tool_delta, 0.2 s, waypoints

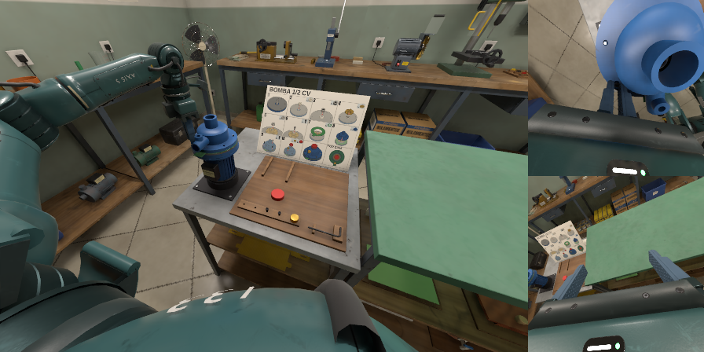R 535 12 -84, 26 50 82, 92 14 -38, 110. L -232 286 500, 1 100 -1, 65 -1 -76, 9. Base. Head 20 42. Camera 495, 0 68 74, 100 0 0

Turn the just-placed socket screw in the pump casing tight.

R500500500 L500500500500500500515 B500500500 E499500
